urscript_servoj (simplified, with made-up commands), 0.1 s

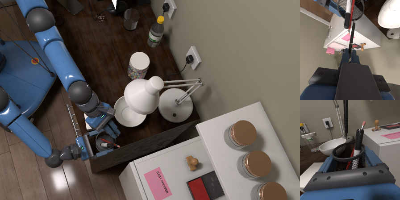R joints 18 36 34 97 -64 70, 744 -223 73, 71 70 -4, 70 -71 0, 81. L joints -36 62 40 -18 -58 -155, 766 -215 230, 71 -19 -68, 26 97 0, 11. Torso joints 580. Camera 820 -470 1384, 1 35 -94, 91 39 16
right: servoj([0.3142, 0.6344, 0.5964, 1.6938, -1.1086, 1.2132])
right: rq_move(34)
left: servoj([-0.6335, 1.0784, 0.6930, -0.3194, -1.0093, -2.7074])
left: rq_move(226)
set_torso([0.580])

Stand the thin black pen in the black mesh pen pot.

right: servoj([0.3143, 0.6374, 0.5874, 1.6956, -1.1089, 1.2074])
right: rq_move(51)
left: servoj([-0.6362, 1.0289, 0.6850, -0.3349, -0.9546, -2.6813])
left: rq_move(255)
